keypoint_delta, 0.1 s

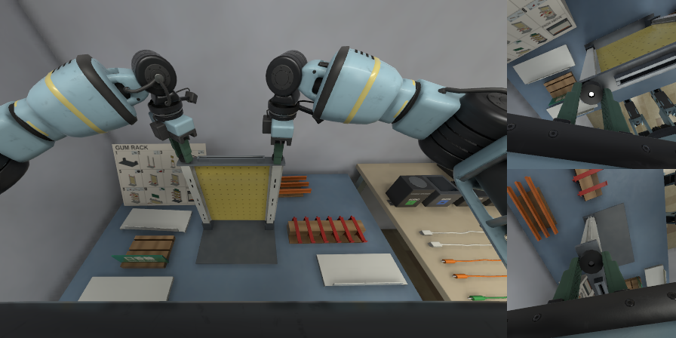R 67 301 373, 0 100 0, -9 0 -100, 30. L -196 300 372, 0 100 0, 80 0 -60, 29. Base. Head 0 43. Camera 708, 0 69 73, 100 0 0

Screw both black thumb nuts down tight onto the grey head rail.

R500498499500500495500500504 L500498500496500502504500496 B500500500
